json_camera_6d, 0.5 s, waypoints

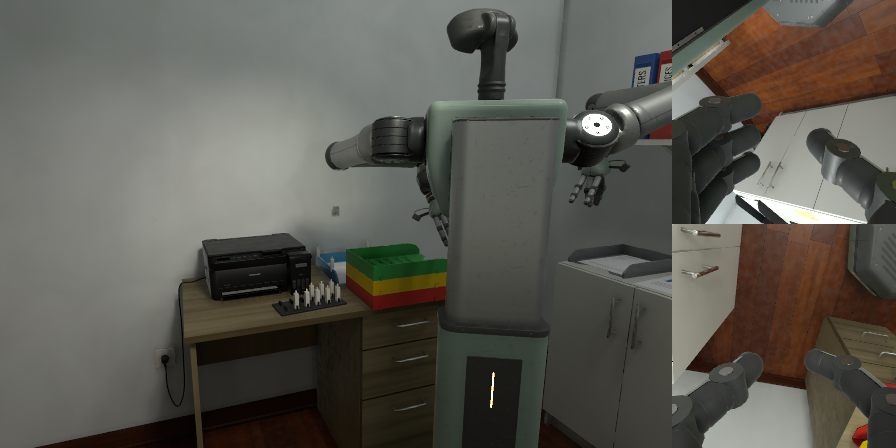R 855 -75 1414, 1 98 20, -81 13 -58, 27, tips 0 -23 145, 23 101 131, 0 22 146, -23 103 129. L 383 53 1396, 29 90 -32, 34 22 92, 31, tips 0 25 145, 23 -23 146, 0 -24 147, -23 -23 146. Base. Camera 582, -1 -98 -19
{"right": {"position": [0.855, -0.075, 1.414], "rotation": [0.589, 0.151, -0.794, -0.808, 0.126, -0.576], "gripper": 0.027, "thumb": [0.000, -0.023, 0.145], "index": [0.023, 0.101, 0.131], "middle": [0.000, 0.022, 0.146], "ring": [-0.023, 0.103, 0.129]}, "left": {"position": [0.383, 0.053, 1.396], "rotation": [-0.897, 0.369, 0.244, 0.339, 0.216, 0.916], "gripper": 0.031, "thumb": [0.000, 0.025, 0.145], "index": [0.023, -0.023, 0.146], "middle": [0.000, -0.024, 0.147], "ring": [-0.023, -0.023, 0.146]}, "base": [0.000, 0.000, 0.000]}

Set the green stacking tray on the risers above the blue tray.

{"right": {"position": [0.856, -0.075, 1.414], "rotation": [0.589, 0.152, -0.794, -0.808, 0.126, -0.576], "gripper": 0.027, "thumb": [0.000, -0.024, 0.144], "index": [0.023, 0.102, 0.130], "middle": [0.000, 0.022, 0.146], "ring": [-0.023, 0.102, 0.130]}, "left": {"position": [0.371, 0.066, 1.398], "rotation": [-0.996, -0.081, 0.037, 0.026, 0.133, 0.991], "gripper": 0.030, "thumb": [0.000, 0.025, 0.145], "index": [0.023, -0.023, 0.146], "middle": [0.000, -0.024, 0.147], "ring": [-0.023, -0.023, 0.146]}, "base": [0.000, 0.000, 0.000]}
